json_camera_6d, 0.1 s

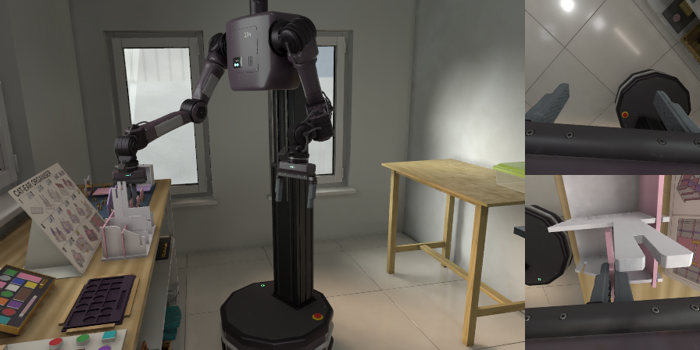R -476 99 1400, 3 97 23, -98 7 -17, 4. L 99 81 1196, -8 99 9, -77 -12 63, 110. Base. Camera 1251, -3 -97 -22
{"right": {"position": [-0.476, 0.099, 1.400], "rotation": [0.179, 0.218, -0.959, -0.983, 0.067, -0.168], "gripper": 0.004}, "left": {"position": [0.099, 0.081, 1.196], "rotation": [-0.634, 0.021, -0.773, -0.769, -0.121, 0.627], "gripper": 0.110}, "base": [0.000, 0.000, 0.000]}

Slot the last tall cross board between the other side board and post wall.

{"right": {"position": [-0.476, 0.104, 1.401], "rotation": [0.179, 0.215, -0.960, -0.983, 0.067, -0.169], "gripper": 0.000}, "left": {"position": [0.099, 0.081, 1.196], "rotation": [-0.634, 0.022, -0.773, -0.769, -0.120, 0.627], "gripper": 0.110}, "base": [0.000, 0.000, 0.000]}
